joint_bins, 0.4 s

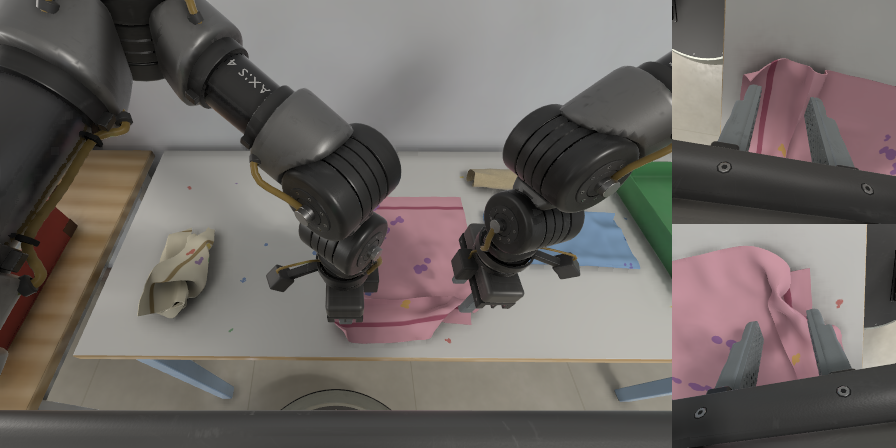R joints 116 23 -136 144 -47 -11 107, 336 -211 65, 0 4 -100, -100 0 0, 40. L joints 105 -9 -109 124 -62 -1 130, 317 -16 67, 0 -4 -100, 100 -1 0, 40. Torso joints 642. Base. Head 0 55. Camera 123 -2 567, 57 0 -82, 0 -100 0

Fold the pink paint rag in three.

128 129 128 128 128 128 127 92 128 128 128 128 128 128 128 92 128 128 128 128 128 128
